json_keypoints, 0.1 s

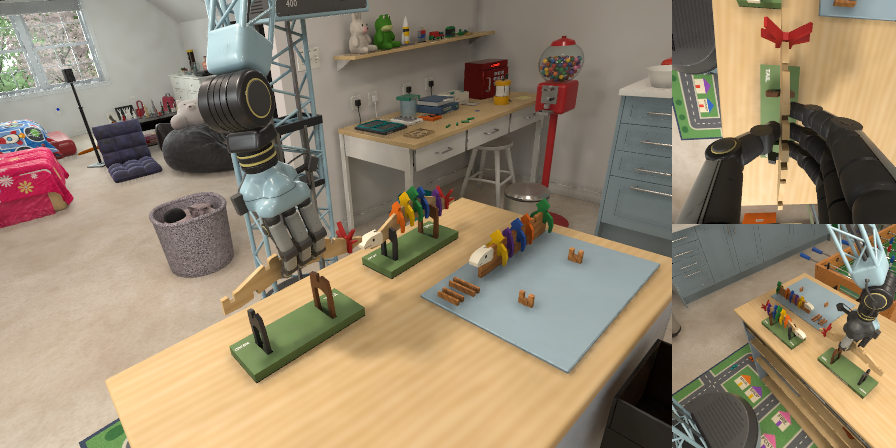R 647 -458 173, 6 16 -99, 100 -4 5, 2, tips 0 -14 175, 30 11 178, 0 11 178, -30 11 178. Camera 1201 -792 542, -71 55 -44, 65 75 -10
{"arm": {"points": [640.0, -477.5, 291.3, 636.3, -457.7, 172.5, 657.9, -458.6, 173.7], "thumb": [0.0, -14.3, 175.1], "index": [30.3, 10.5, 177.8], "middle": [0.0, 10.6, 177.9], "ring": [-30.3, 10.8, 177.6]}}

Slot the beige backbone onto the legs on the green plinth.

{"arm": {"points": [636.9, -482.1, 270.3, 634.0, -462.9, 151.5, 653.9, -463.8, 152.5], "thumb": [0.0, 10.7, 162.1], "index": [30.3, -4.5, 170.8], "middle": [0.0, -5.4, 170.9], "ring": [-30.3, -2.1, 171.8]}}
